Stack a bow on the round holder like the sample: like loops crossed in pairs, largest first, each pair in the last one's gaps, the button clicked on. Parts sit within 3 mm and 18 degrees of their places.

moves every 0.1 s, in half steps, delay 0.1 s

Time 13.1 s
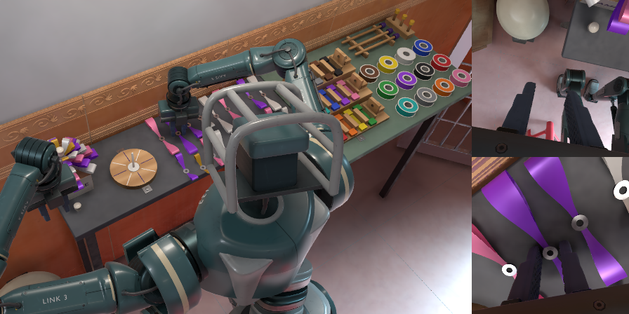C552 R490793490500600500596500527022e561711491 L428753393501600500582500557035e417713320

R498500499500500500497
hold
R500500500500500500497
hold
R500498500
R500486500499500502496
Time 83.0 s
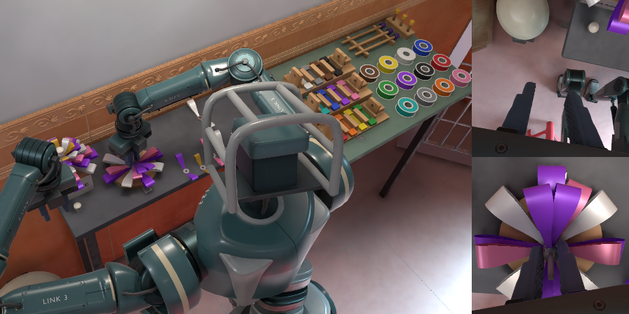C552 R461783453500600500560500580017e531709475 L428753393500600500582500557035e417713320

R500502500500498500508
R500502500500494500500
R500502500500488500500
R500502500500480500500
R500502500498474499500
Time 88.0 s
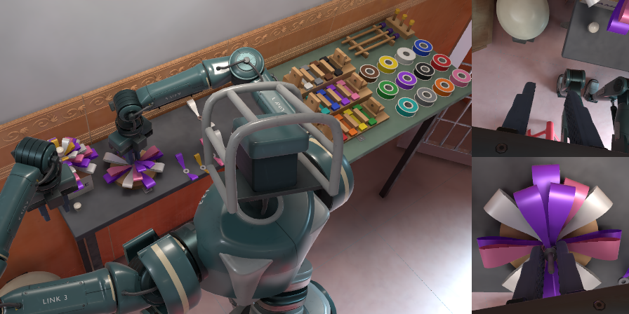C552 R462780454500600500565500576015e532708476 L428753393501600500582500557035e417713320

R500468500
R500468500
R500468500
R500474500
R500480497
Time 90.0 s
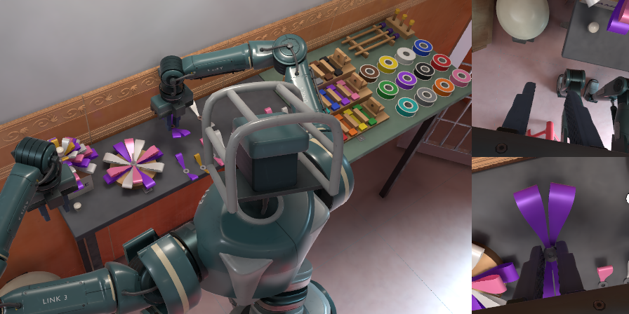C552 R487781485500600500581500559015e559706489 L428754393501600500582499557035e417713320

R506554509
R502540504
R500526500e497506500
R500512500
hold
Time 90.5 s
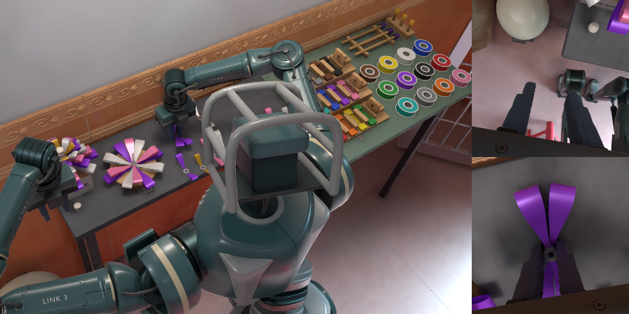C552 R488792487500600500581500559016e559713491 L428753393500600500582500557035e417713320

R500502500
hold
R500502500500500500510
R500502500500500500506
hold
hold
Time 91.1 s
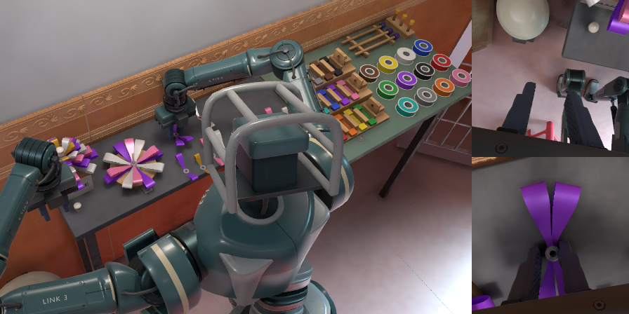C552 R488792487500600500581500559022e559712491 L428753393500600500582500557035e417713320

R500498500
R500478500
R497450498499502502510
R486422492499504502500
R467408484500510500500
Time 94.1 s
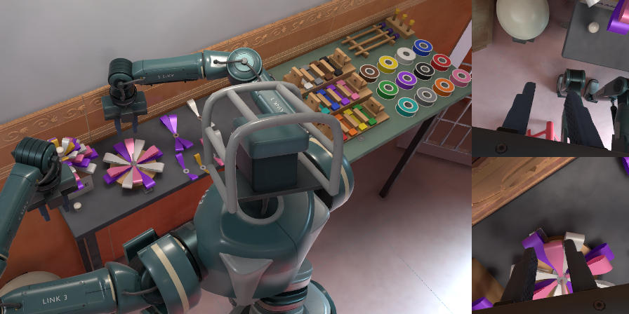C552 R456774472500600500596500529032e530708475 L428753393501600500582500557035e417713320

hold
hold
hold
hold
hold
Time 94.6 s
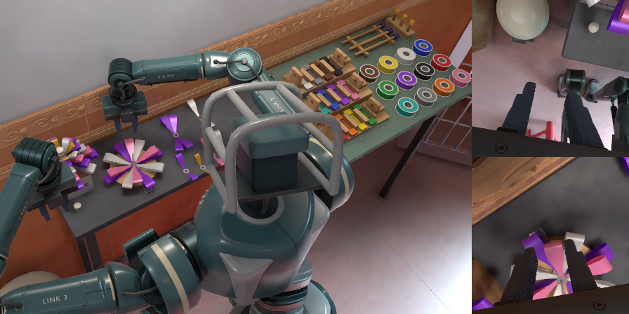C552 R456774472500600500596500529032e530708475 L428753393500600500582500557035e417713320

R502514501500502500500
R503528502500504500500
R502532501
R500528500
R500520500
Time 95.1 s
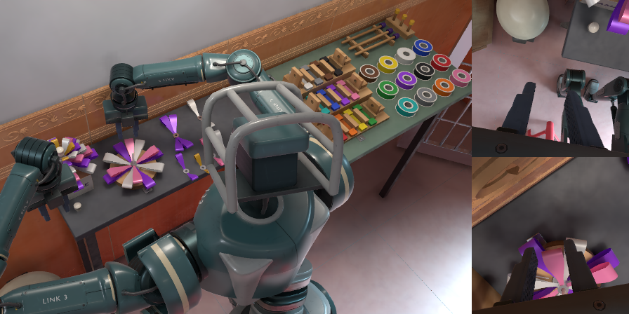C552 R456779472500600500596500528032e530710475 L428753393500600500582500557035e417713320

R500512500500498500500
R494504498500490500500
R488502496500482500500
R485500494500478500500
R485500494500476500500
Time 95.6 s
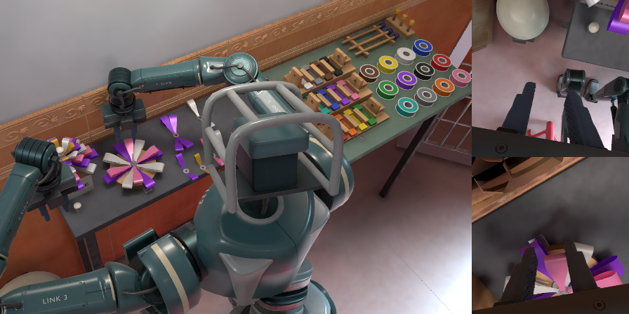C552 R454781472500600500593500536032e529712475 L428754393500600500582500557035e417713320

R485500494500476500500
R486500492500478500500
R486500492500478500500
R487500491500476500500
R489500492502480501500
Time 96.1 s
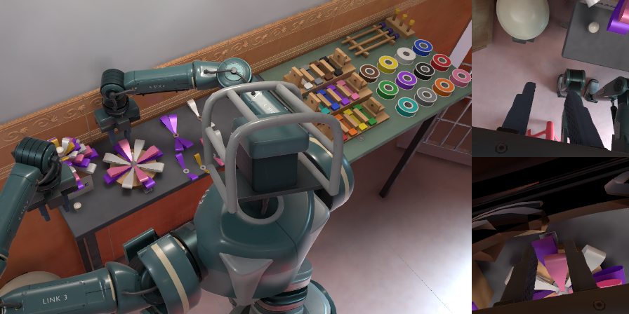C552 R450781470500600499583500555032e525714472 L428753393500600500582500557035e417713320

R490500493502484501500
R493500495500490500500
hold
R502500501500502500500
R503496502500504500500
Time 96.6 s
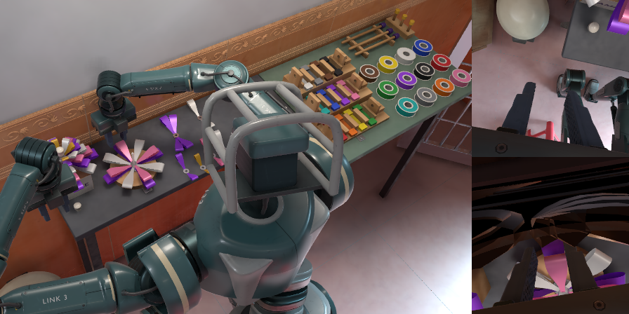C552 R449781469500600500577500564032e523715470 L428754393500600500582500557035e417713320

R502478501500504500500
R506458502500502500497e508470499
R531452515500506500496
R561460528500510500500
R591478542500514500497
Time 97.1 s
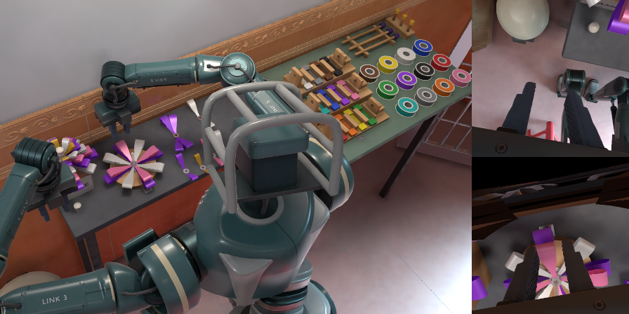C552 R453773471500600500580500560028e526710472 L428754393501600500582499557035e417713320

R609494547498516499500
R617502553498518499497
R614508550498518499500e608486541
R593532541500516500500e584498530
R567556530501512498500
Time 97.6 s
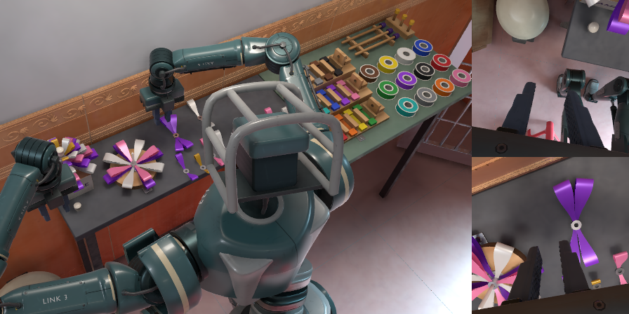C552 R482773484499600500588501547022e553703486 L428754393501600500582499557035e417713320

R539560518500506497500
R515548506
R502526501
R498508499
hold
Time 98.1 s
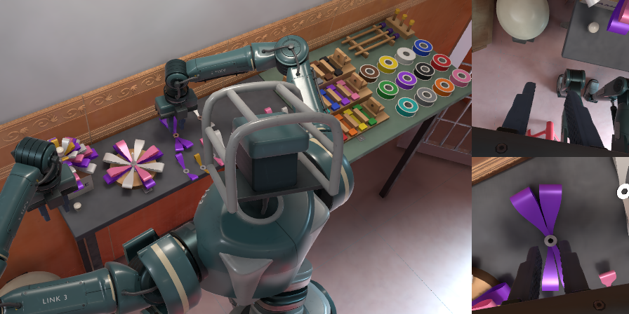C552 R489784487500600500590500544022e561708490 L428754393501600500582500557035e417713320

hold
R500522500500514500500
R502542501500524500500
R502542501500518500500
R500524500500506500497
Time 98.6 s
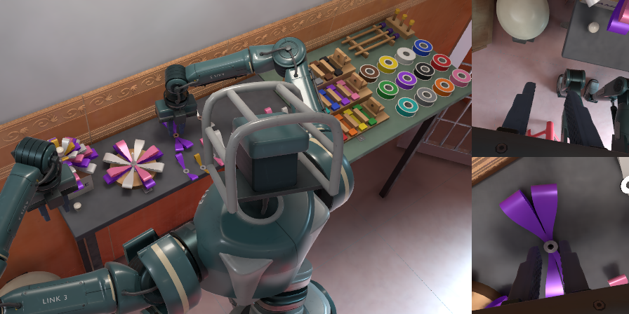C552 R489790487500600500594500534022e560710490 L428754393501600500582500557035e417713320

R500510500500502500496
hold
hold
R500500500
hold
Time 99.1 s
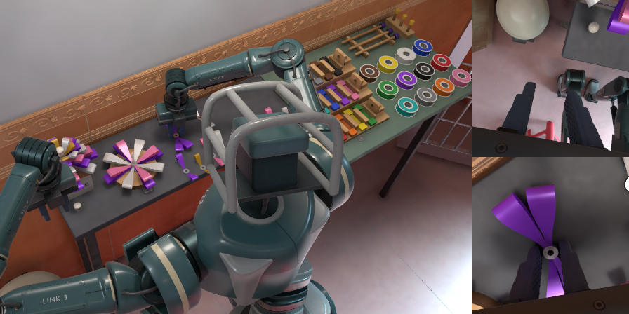C552 R489792487500600500595500533020e559711491 L428753393500600500582500557035e417713320

R500500500500500500497
hold
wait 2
R500496500
R500482500500500500497
R500460500500500500496
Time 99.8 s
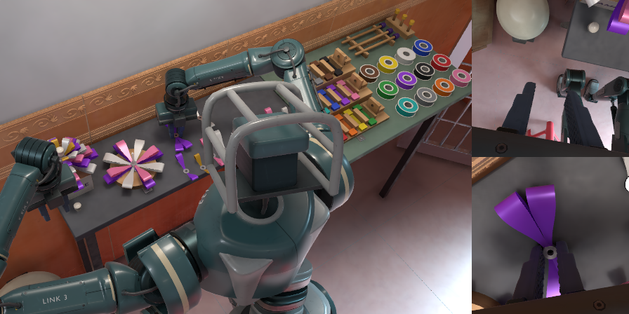C552 R489792487500600500595500533015e559711491 L428754393500600500582500557035e417713320

R498426499500500500508e511462491
R492402490500504500500e508450486
R472400466500524500500e484446477
R450414438500544500500
R431450417500560500500
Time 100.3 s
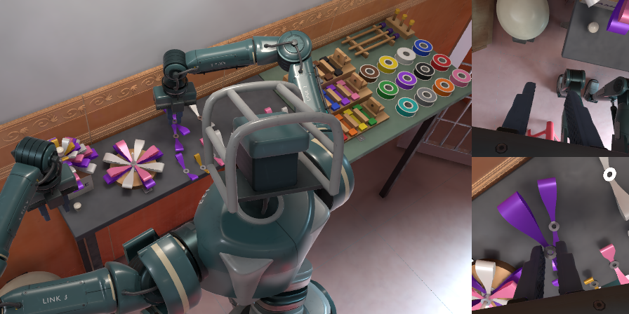C552 R486772484500600500597500525014e560701487 L428753393500600500582500557035e417713320

R421484403500570500500
R418502401500572500500e410480444
R426502411500566500500
R443502431500552500500
R462502454499534502500
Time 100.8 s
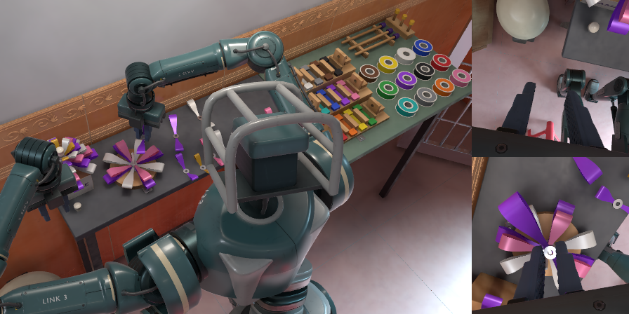C552 R467766460501600500594499466014e539694474 L428754393501600500582500557035e417713320

R482502477500518503500
hold
R500500500500500500508
R500500503
hold
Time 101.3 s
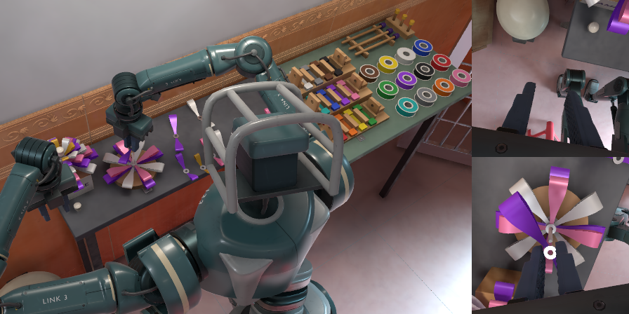C552 R462766453500600500587500451014e533694470 L428753393500600500582500557035e417713320

hold
hold
R502516501
R502530501
R502530501
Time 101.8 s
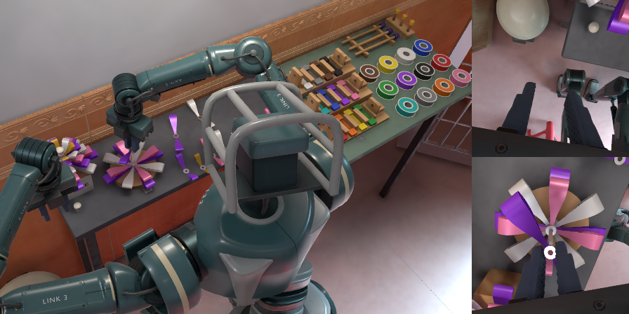C552 R462768453500600500587500452013e533694470 L428753393500600500582500557035e417713320

R500520500
R500516500
R500514500
R500510500
hold
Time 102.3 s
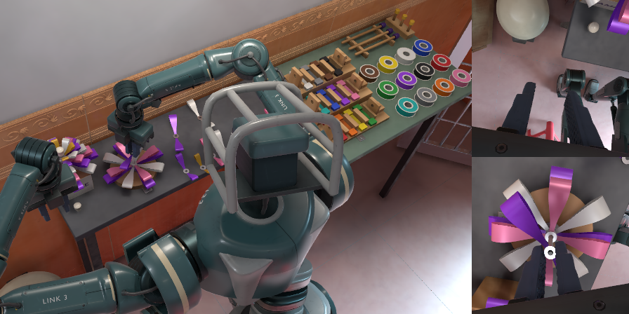C552 R462773453500600500588500452013e532697471 L428754393501600500582500557035e417713320

hold
hold
R500516500
R500534500
R500540500
R500534500
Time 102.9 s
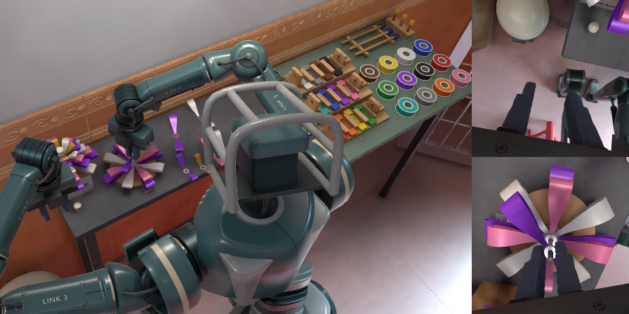C552 R462777453500600500588500452013e531699471 L428753393500600500582500557035e417713320

R500524500
R500512500500500500510
R500504500500500500506
hold
hold
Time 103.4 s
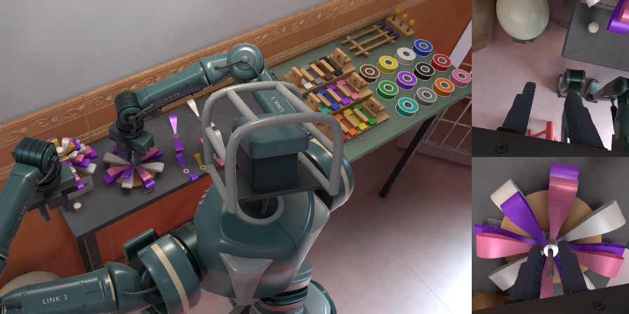C552 R462783453500600500588500452021e530702472 L428753393500600500582500557035e417713320

R500496500
R500480500e502484494
R500456500
R502428501
R507414507500498500503
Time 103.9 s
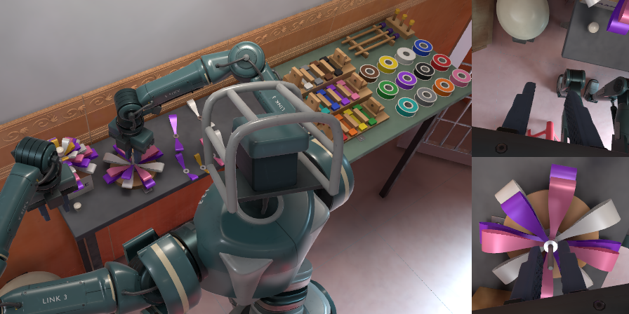C552 R462778453500600500588500452019e531699471 L428753393500600500582500557035e417713320

R531436536500488500500
R555472568500480500500
R568506587498476499500e574504547
R572524589498474499500
R573532588500472500500
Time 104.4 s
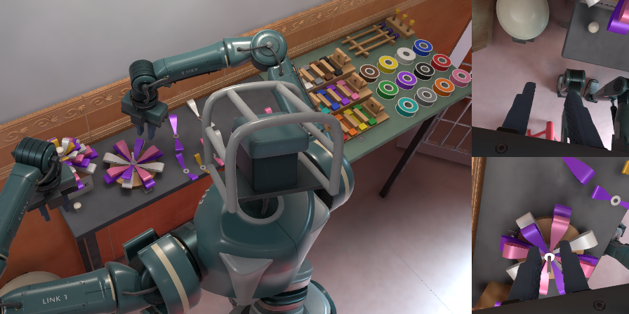C552 R472766466500600500593500463022e545694478 L428754393501600500582500557035e417713320

R570540585500474500500
R555554568500480500500
R538566546501486498500e527530521
R520560527501492498500e509522511
R508546510
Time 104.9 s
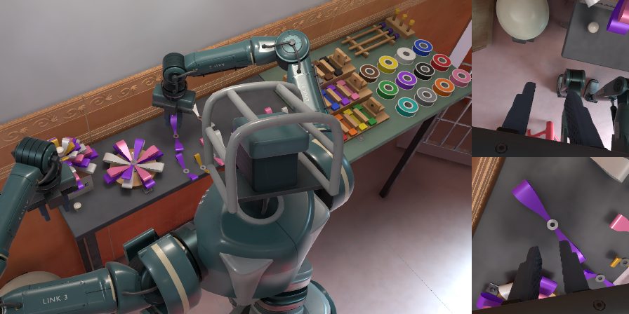C552 R488779486500600500599500483022e560702488 L428753393500600500582500557035e417713320

R500524503
hold
hold
hold
hold
R500522500500496500500
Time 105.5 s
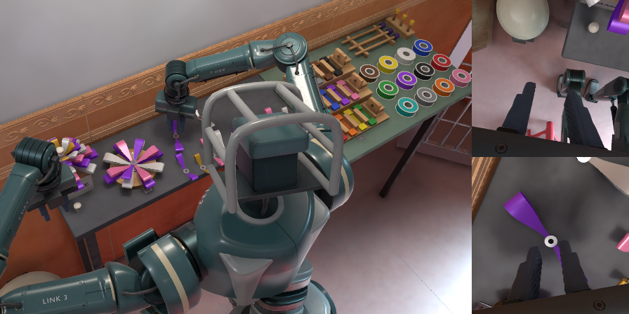C552 R489785487500600500599500484022e560704489 L428754393501600500582500557035e417713320

R500544500500494500500
R500544500
R500526500500498500497
R500510500500500500496
hold
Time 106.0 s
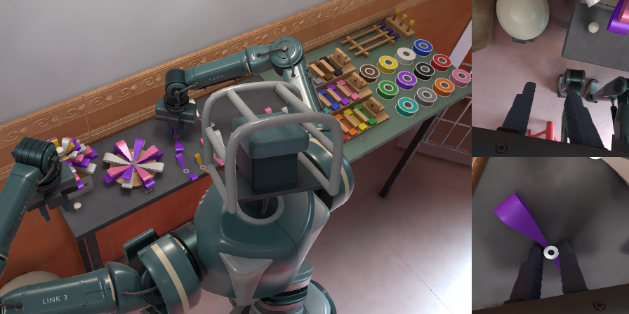C552 R489793487500600500599500487018e558708489 L428753393500600500582500557035e417713320

R500500500500500500497
hold
hold
R500498500
R500486500500500500497
R500468500500500500496
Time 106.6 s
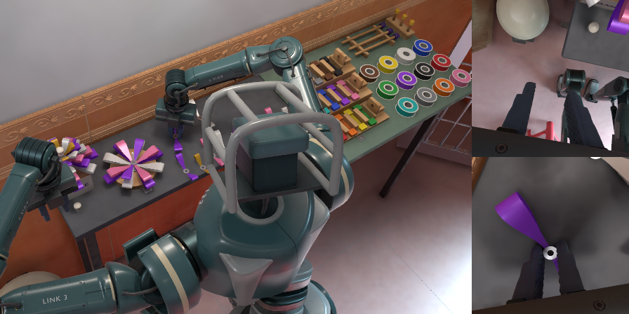C552 R489792487500600500599500487016e558709489 L428754393501600500582500557035e417713320

R500442500500500500508
R498420496500498500500
R489406485500486500500e504454483
R477404470500470500500
R460428452500452500500
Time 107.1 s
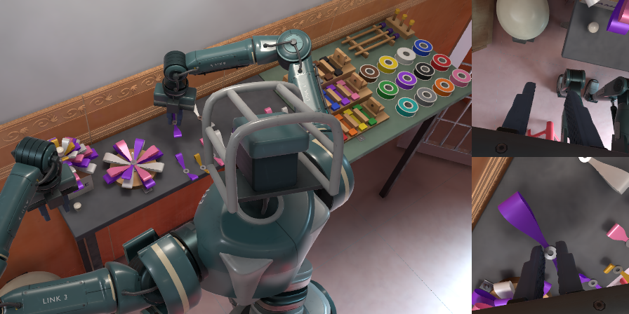C552 R487773485500600500600500494014e561701487 L428753393500600500582500557035e417713320

R449460440500438500500
R444488434500432500500
R443498431500430500500e439506479
R445504432500430500500e437508475
R444504434500432500500e439510472
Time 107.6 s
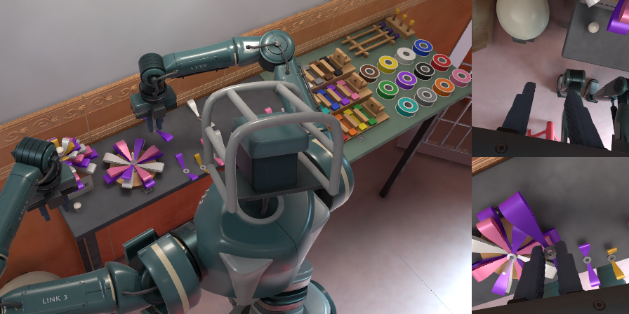C552 R474765468500600500586500551014e548698482 L428753393500600500582500557035e417713320

R449504440500438500508
R455500446500444500500
R467500460499458502500
R478502472499472502500
R489502488500486500500
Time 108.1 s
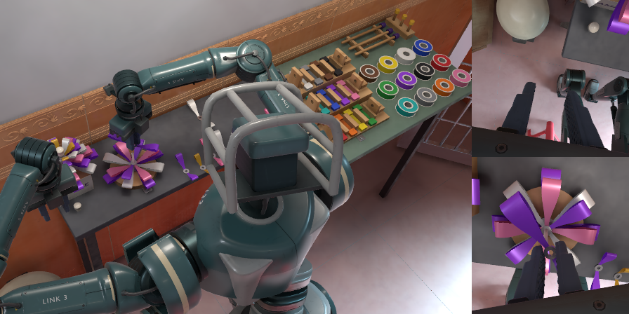C552 R462766454500600500552500585014e534702475 L428754393501600500582500557035e417713320

hold
R500500500
hold
R500502500
R502516501
R500528503
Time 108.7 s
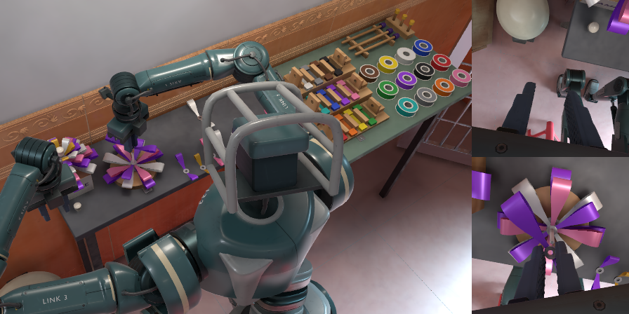C552 R461767453500600500549500587013e533702474 L428753393500600500582500557035e417713320

R500528503
R500520500
R500516500
R500514500
R500510500
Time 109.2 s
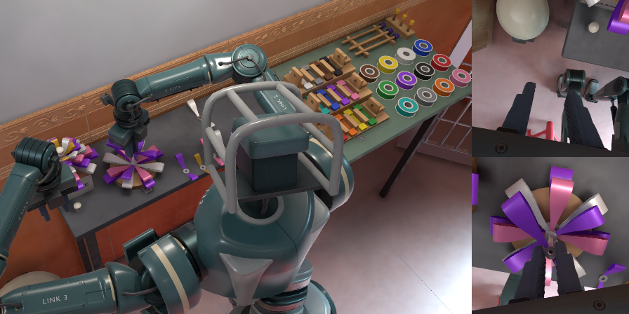C552 R461773453500600500549500587013e532705475 L428753393500600500582500557035e417713320

hold
hold
hold
R500514500
R500530500
R500534500
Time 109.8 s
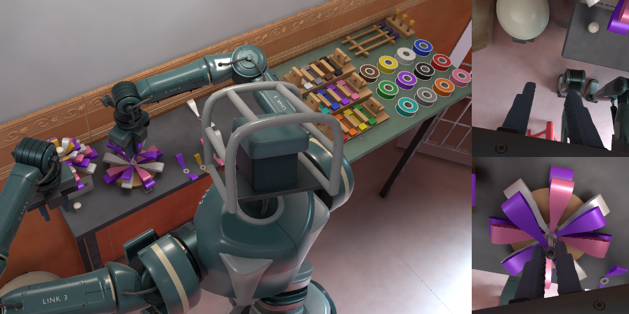C552 R461775453500600500549500587013e532706475 L428753393500600500582500557035e417713320

R500530500
R500520500
R500512500500500500510e498500499
R500504500500500500506e500494497
hold
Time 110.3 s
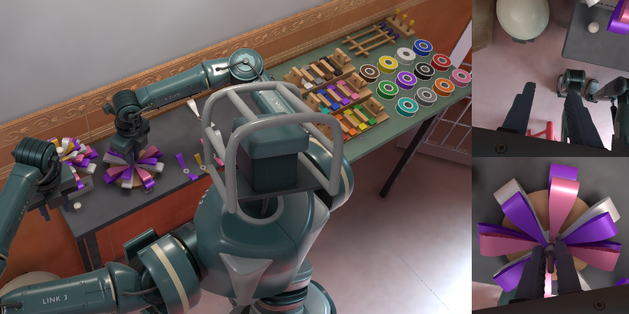C552 R461781453500600500549500587015e531709476 L428753393500600500582500557035e417713320

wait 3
R500500500
R500496500
R500476500
R503450500500500500503
R512422504500504500500
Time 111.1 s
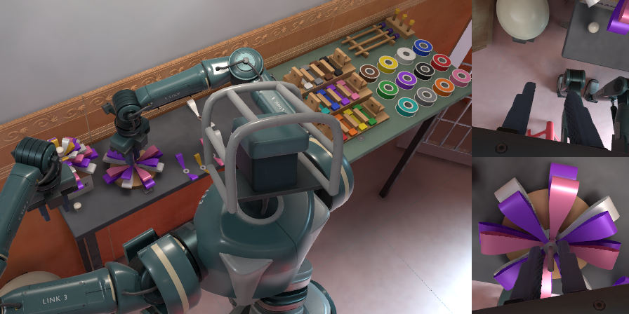C552 R461779453500600500549500587019e531708475 L428754393501600500582500557035e417713320

R530410509500512500500
R569442524500526500500
R606488537500540500500e601470544
R624516546498546499500e617480545
R625522544498546499500
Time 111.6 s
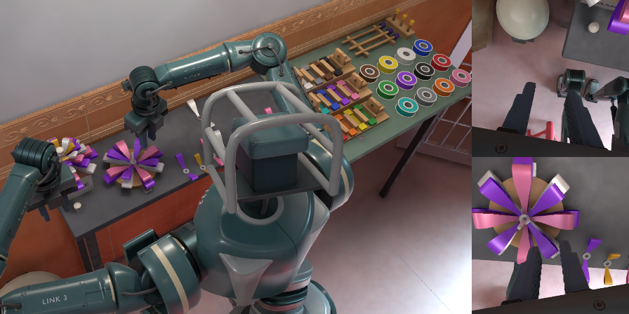C552 R475764458500600500564500577022e546698481 L428754393501600500582499557035e417713320

R627524542498548499500
R625526544500548500500
R627526545500548497500e628512512
R622528542500546497500e625518502
R607546536498540499500e609532498
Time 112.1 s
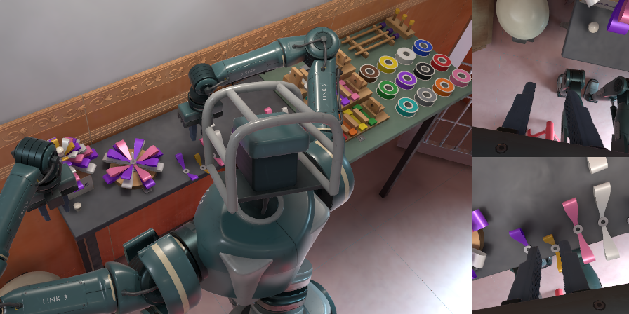C552 R508770470499600500590501543022e580699489 L428754393501600500582499557035e417713320

R584562530500532500500
R549562517501518498500
R518550505
R503530502
hold
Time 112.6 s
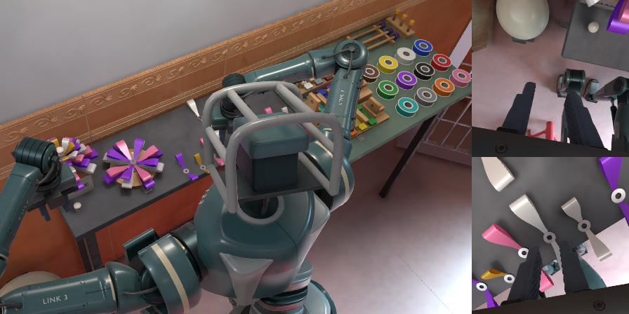C552 R527783477500600500598500521022e598707489 L428753393501600500582499557035e417713320

hold
hold
R497522500
R497544500
R499542502
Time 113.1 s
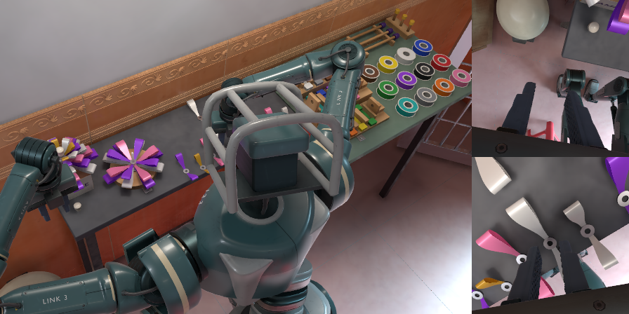C552 R526788477500600500598500521022e597708490 L428753393500600500582500557035e417713320

R499526502
R500512500
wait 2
R500502500
R500500500498500499497
R500500500500500500496
